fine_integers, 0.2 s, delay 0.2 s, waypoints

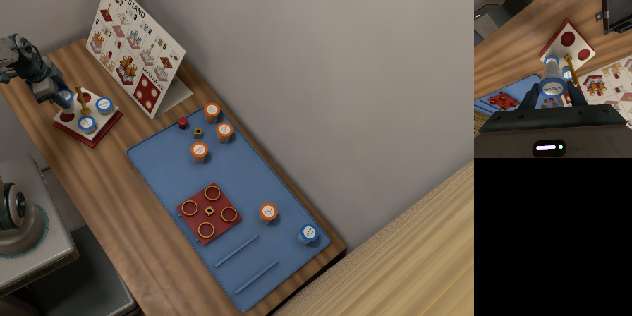R 329 279 236, 33 -10 -94, 28 96 -1, 56. Base. Camera 262 -564 1330, 33 34 -88, 84 -52 12
32886,27928,23582,3921,27701,-763,5572,0,0,0

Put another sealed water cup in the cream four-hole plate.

31820,34177,18474,3509,27736,-535,4585,-2,4,-2
